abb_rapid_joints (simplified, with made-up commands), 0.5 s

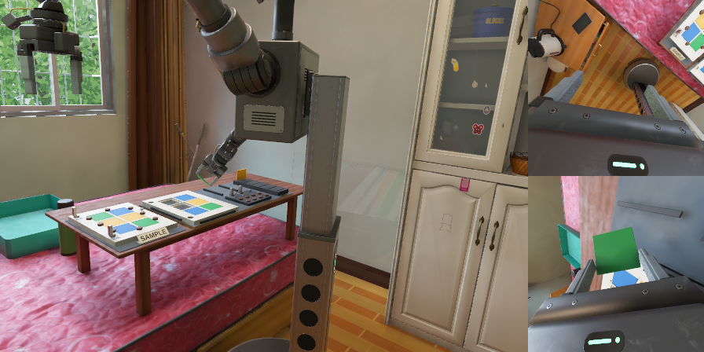R joints 58 60 -108 109 -7 -62 8, 502 -418 896, 63 -25 -73, -77 -13 -62, 77. L joints -16 133 16 105 -72 38 123, 420 506 1311, 0 0 -100, 0 -100 0, 110. Torso joints 887. Base. Camera -243 1154 1337, 27 -93 -24, -96 -29 5
T_ROB_R: MoveAbsJ [57.9,59.6,-108.2,108.8,-7.5,-61.7,7.6], v10, fine, tool0;
T_ROB_R: g_MoveTo 76.8;
T_ROB_L: MoveAbsJ [-16.1,133.1,15.7,104.8,-72.2,37.9,123.4], v10, fine, tool0;
T_ROB_L: g_MoveTo 110.0;
Set_torso [886.6];
Set_base [0.0,0.0,0.0];

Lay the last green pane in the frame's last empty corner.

T_ROB_R: MoveAbsJ [61.6,39.1,-104.3,99.8,-40.0,-66.5,-3.5], v300, fine, tool0;
T_ROB_R: g_MoveTo 72.8;
T_ROB_L: MoveAbsJ [-16.1,133.0,15.7,104.7,-72.1,37.9,123.3], v10, fine, tool0;
